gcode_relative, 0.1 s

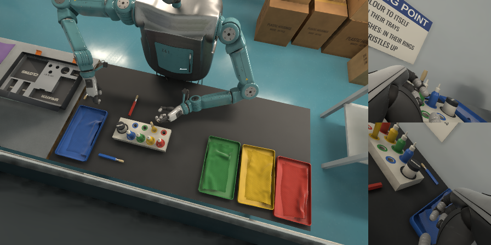R 411 -345 93, 0 0 -100, 96 29 0, 16, tips 17 25 106, 17 68 108, 6 43 74. L 425 -23 94, 12 -96 -24, -95 -4 -32, 21, tips 17 -22 106, 17 -71 108, 6 -44 74. Base. Camera 803 213 1003, -38 -8 -92, -25 97 2

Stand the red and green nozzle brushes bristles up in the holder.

T1 G91 G1 X1.4 Y-10.2 Z-2.8 A0.3 B0.0 C-3.6 S13.7
T1 M100 (index) 0.0 2.7 0.8
T1 M100 (middle) 1.0 0.0 2.8
T2 G91 G1 X-3.3 Y-3.8 Z-0.1 A2.1 B-2.0 C-2.9 S20.8
